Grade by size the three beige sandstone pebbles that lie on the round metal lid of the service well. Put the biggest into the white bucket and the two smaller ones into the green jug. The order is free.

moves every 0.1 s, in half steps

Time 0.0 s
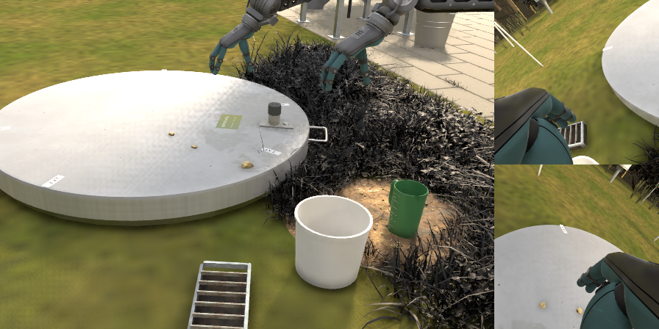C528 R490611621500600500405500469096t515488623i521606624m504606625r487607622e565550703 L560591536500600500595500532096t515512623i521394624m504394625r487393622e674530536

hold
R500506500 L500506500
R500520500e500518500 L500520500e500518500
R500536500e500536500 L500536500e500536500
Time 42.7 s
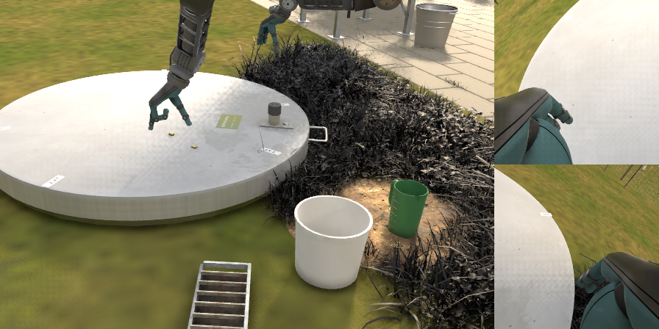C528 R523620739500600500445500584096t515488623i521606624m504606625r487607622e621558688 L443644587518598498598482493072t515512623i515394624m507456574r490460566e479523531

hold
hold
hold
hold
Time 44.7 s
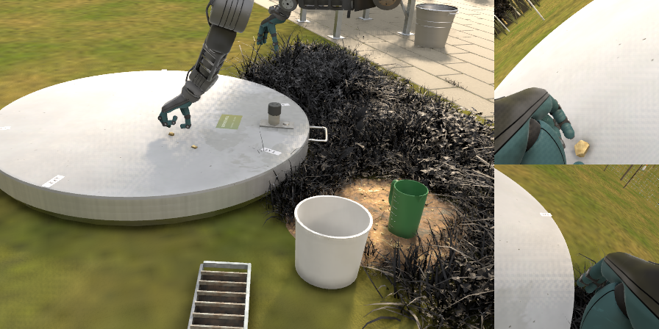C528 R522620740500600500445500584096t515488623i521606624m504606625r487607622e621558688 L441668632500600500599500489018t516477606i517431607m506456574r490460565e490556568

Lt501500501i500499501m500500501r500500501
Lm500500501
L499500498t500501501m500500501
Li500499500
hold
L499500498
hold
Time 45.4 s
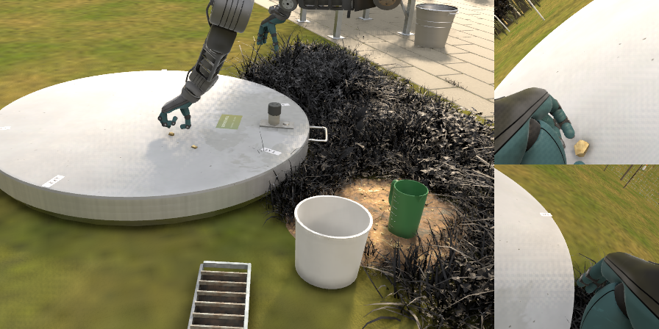C528 R523620740500600500445500584096t515488623i521606624m504606625r487607622e621558688 L441668632500600500599500489019t517477606i517430608m506456574r490460566e490556568

hold
hold
L491508500498496501500
L484514499498492501500
L481518502500488500500
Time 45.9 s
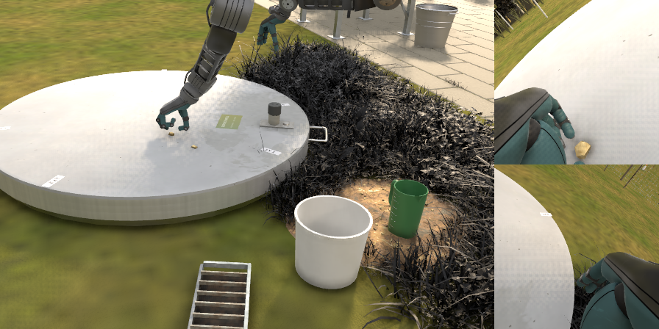C528 R523620740500600500445500584096t515488623i521606624m504606625r487607622e621558688 L439670632500600500600500492019t517477606i517430608m506456574r490460566e490557570

L483518501500488500500
L489520501500492500500
L497524499
L499520498
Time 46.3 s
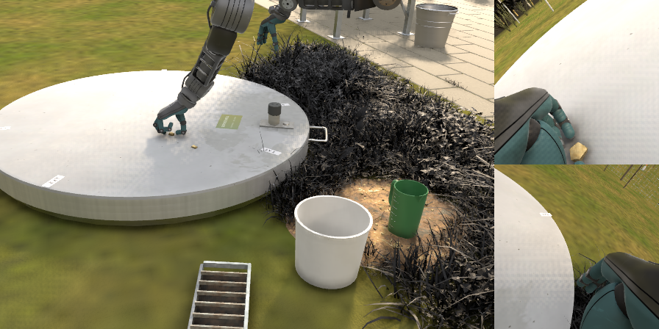C528 R523620740500600500445500584096t515488623i521606624m504606625r487607622e621558688 L437674632500600500600500497019t517477606i517430608m506456574r490460566e490559576

L502516499
hold
hold
hold
Lt501495500i500504501
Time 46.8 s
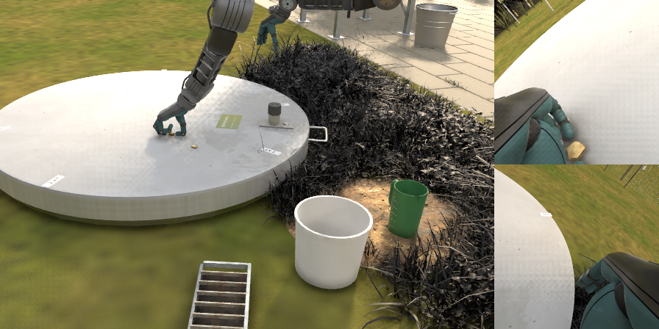C528 R522620740500600500445500584096t515488623i521606624m504606625r487607622e621558688 L437675632500600500600500497018t517477606i517431607m506456574r490460566e490559578

hold
L503502501
Li500504501
Lt500498501i500504501
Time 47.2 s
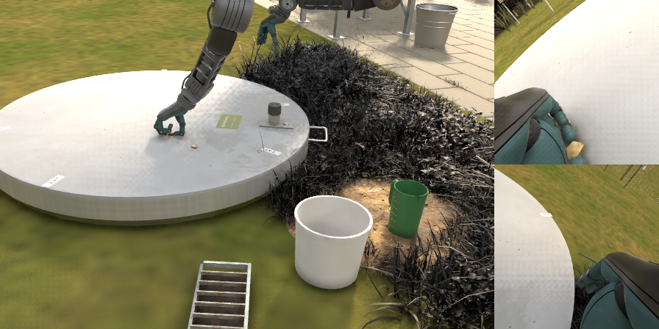C528 R522620740500600500445500584096t515488623i521606624m504606625r487607622e621558688 L436675632500600500600500497011t518472606i518436607m506456574r490460566e490559578

Li500504501
Lt500497500i500504501
Lt500496500i500502501
Lt500499499i500501499
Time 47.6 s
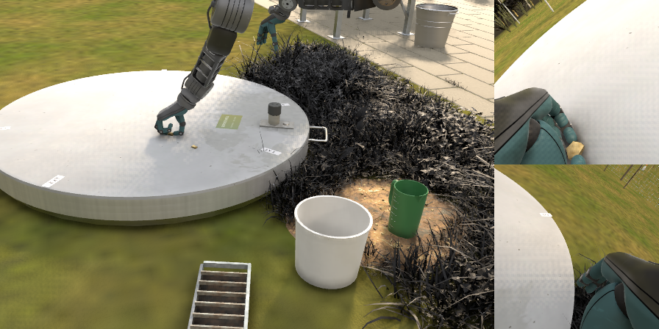C528 R522620740500600500445500584096t515488623i521606624m504606625r487607622e621558688 L436675633499600500600501497008t517470607i518438608m506456574r490460566e490559578

Lt501497498i501503498m500500497r500500497
Lt501496497i501505497
Li501505498m500500497r500500497
Lt500496499i501506499m500500497r500500497
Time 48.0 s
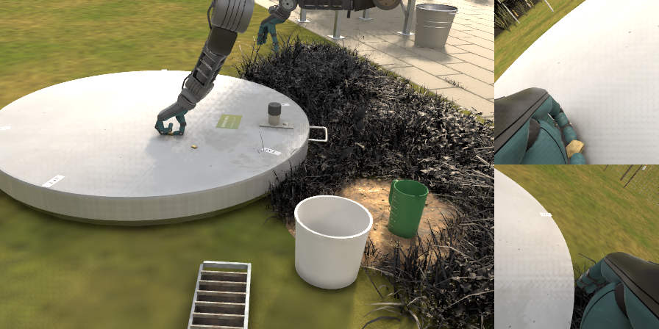C528 R522620740500600500445500584096t515488623i521606624m504606625r487607622e621558688 L437675632500600500600500497006t518469605i518438607m506456571r490460563e490559578

Lm500500497
Lm500500497r500500497
Lm500500497r500499497
hold
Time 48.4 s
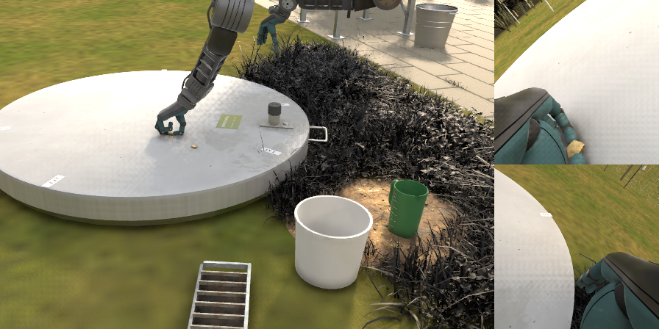C528 R522620740500600500445500584096t515488623i521606624m504606625r487607622e621558688 L436675632499600500600501497006t518469606i518439608m506456567r490459559e490559578

Lm500500497r500499497
L502496499
L504490498m500500497r500499498
L501478497
